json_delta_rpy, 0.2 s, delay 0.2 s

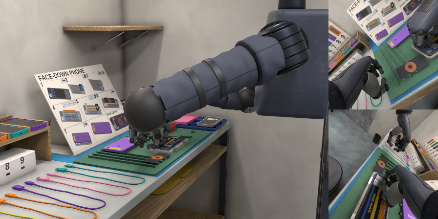R 447 -138 871, 2 8 -100, 17 98 8, 0, tips 17 40 104, 21 49 106, 6 44 71, -10 40 63, -21 39 57. L 446 47 913, 4 -1 -100, -98 22 -4, 4, tips 17 -33 106, 18 -61 108, 7 -43 74, -10 -40 66, -22 -39 59. Base. Camera 54 1215 1291, 27 -94 -20, -96 -27 0

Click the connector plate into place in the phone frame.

{"right": {"middle": {"middle_x": 0.0, "middle_y": 0.1, "middle_z": -2.8}, "ring": {"ring_x": 0.1, "ring_y": 0.0, "ring_z": -2.6}, "little": {"little_x": -0.5, "little_y": -0.2, "little_z": -1.6}}}
